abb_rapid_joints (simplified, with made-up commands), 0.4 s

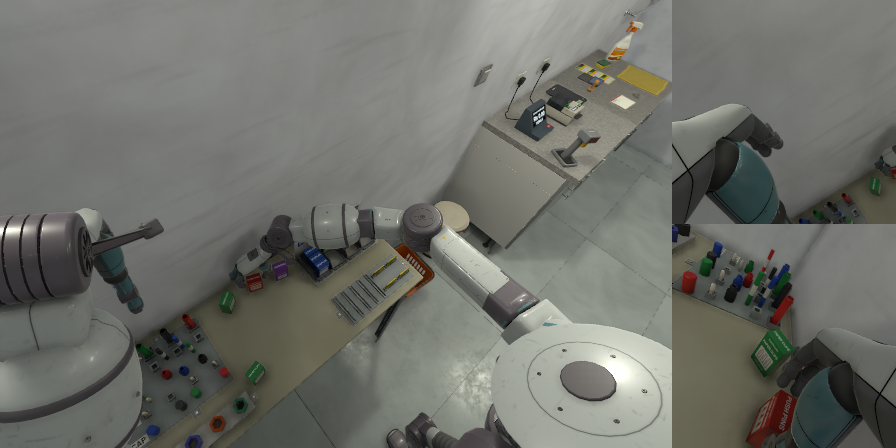R joints 104 12 -102 61 112 -41 -36, 845 152 73, 2 2 -100, 28 96 3, 61, tips 22 17 154, 34 99 155, 9 99 155. L joints 118 52 -38 88 69 -115 23, 681 423 686, 0 0 -100, -100 0 0, 119, tips 21 14 152, 30 -130 154, 6 -130 154. Torso joints 492. Base. Camera 280 344 1197, 41 -42 -81, -63 -77 8
T_ROB_R: MoveAbsJ [104.3,11.6,-101.6,60.8,112.0,-41.1,-36.1], v10, fine, tool0;
T_ROB_R: g_MoveTo 61.1;
T_ROB_R: Set_thumb [21.7,17.4,153.5];
T_ROB_R: Set_index [33.9,98.9,154.8];
T_ROB_R: Set_middle [9.0,98.9,154.5];
T_ROB_L: MoveAbsJ [118.2,51.8,-38.1,88.2,69.1,-115.1,23.4], v10, fine, tool0;
T_ROB_L: g_MoveTo 119.0;
T_ROB_L: Set_thumb [21.5,13.7,151.9];
T_ROB_L: Set_index [29.9,-129.7,153.6];
T_ROB_L: Set_middle [5.8,-130.2,154.5];
Set_torso [492.1];
Set_base [0.0,0.0,0.0];

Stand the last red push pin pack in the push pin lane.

T_ROB_R: MoveAbsJ [104.3,11.6,-101.6,60.8,111.9,-41.0,-36.0], v10, fine, tool0;
T_ROB_R: g_MoveTo 56.5;
T_ROB_R: Set_thumb [21.7,21.4,153.5];
T_ROB_R: Set_index [33.9,95.3,154.8];
T_ROB_R: Set_middle [9.0,95.4,154.5];
Set_base [0.1,0.1,0.0];
